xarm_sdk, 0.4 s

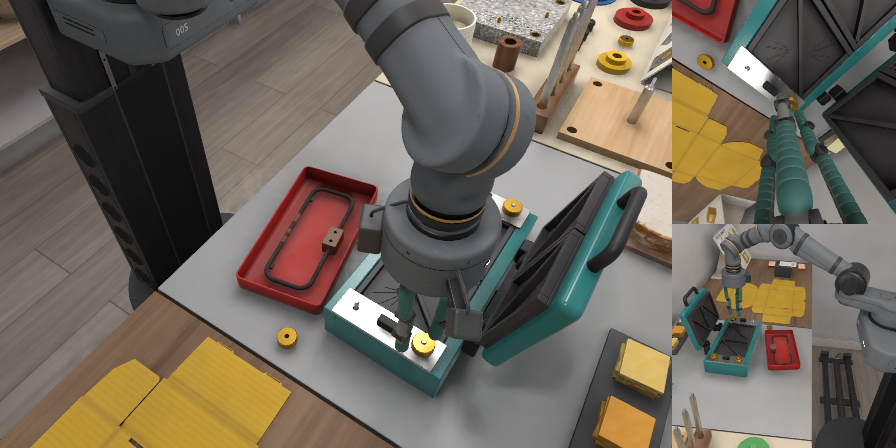R 667 -210 116, 0 0 -100, 12 99 0, 33. Base. Camera 748 -508 647, -35 54 -77, 84 55 1
arm.set_servo_cartesian([666.7, -210.2, 115.9, -179.9, 0.1, 173.4])
arm.set_gripper_position(220)
base.move(0.0, 0.0, 0.0)

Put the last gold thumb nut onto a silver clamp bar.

arm.set_servo_cartesian([607.4, -229.5, 118.2, -180.0, 0.1, 213.8])
arm.set_gripper_position(240)
base.move(0.0, -0.1, 0.0)
